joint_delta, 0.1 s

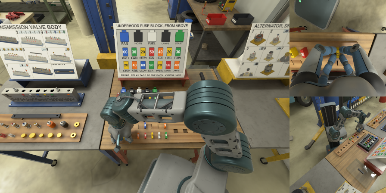R joints 3 -106 28 97 0 55 28, 134 391 43, 0 0 -100, 26 97 0, 18, tips 0 -18 157, 19 0 158, 0 19 158, -18 0 158. Torso joints 574. Base. Head 29 54. Camera 4 198 676, 51 28 -81, 48 -88 0

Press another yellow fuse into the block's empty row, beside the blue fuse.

R500500500500500500500485t500507496i488500493m500488493r513500493 B500500500
